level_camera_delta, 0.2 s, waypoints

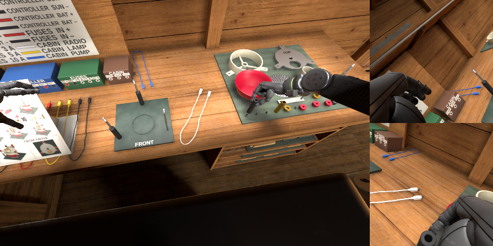R 277 505 391, -36 91 -18, -44 0 90, 7, tips 13 24 105, 13 51 106, 6 37 56, -8 34 50, -18 34 45. L -411 342 242, 16 91 39, -33 42 -84, 81, tips 13 10 103, 18 -89 104, 3 -90 105, -11 -90 102, -24 -88 86. Base. Camera 1443, 0 87 50, 100 0 0

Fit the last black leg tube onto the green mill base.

R471477495500499501493t500507498i501492498m500500501r500500500l500500500 L500500500500500499500 B500501500
